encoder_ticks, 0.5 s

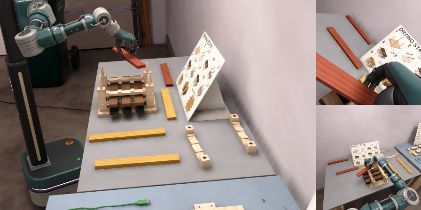R joints 104 116 -90 107 94 -67 -9, 343 -536 213, 1 1 -100, 100 0 1, 32, tips 15 24 124, 24 71 125, 6 71 125, -10 42 56, -22 42 51. Torso joints 665. Base. Camera -264 -2096 796, 39 80 -46, 89 -45 -5
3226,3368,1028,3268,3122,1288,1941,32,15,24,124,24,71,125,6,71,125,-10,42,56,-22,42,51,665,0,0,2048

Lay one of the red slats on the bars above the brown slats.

3205,3529,977,3327,2996,1367,2079,17,18,52,115,22,55,121,6,56,120,-11,42,57,-21,42,51,665,0,0,2048
